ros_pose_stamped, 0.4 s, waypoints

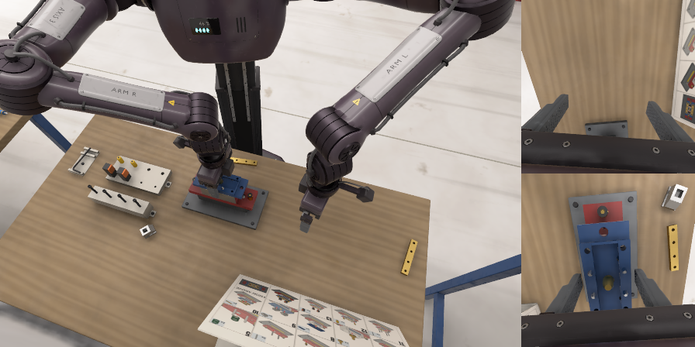R 350 -38 124, 0 0 -100, -94 34 0, 72. L 458 202 171, 0 0 -100, 86 -51 0, 108. Base. Camera 745 80 857, -49 -1 -87, 3 100 -3
right_pose: {position: {x: 0.3501, y: -0.0382, z: 0.1239}, orientation: {x: 0.576, y: -0.818, z: 0.000, w: 0.002}}
right_gripper: {position: 0.0719}
left_pose: {position: {x: 0.4584, y: 0.2023, z: 0.1715}, orientation: {x: -0.868, y: -0.497, z: -0.001, w: 0.000}}
left_gripper: {position: 0.1079}
base: {forward: 0.0000, left: 0.0000, turn_left: 0.000}

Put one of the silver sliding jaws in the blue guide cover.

right_pose: {position: {x: 0.3501, y: -0.0384, z: 0.1764}, orientation: {x: 0.576, y: -0.818, z: 0.000, w: 0.002}}
left_pose: {position: {x: 0.4582, y: 0.2023, z: 0.1717}, orientation: {x: -0.868, y: -0.497, z: -0.002, w: 0.001}}
base: {forward: 0.0000, left: 0.0001, turn_left: 0.000}
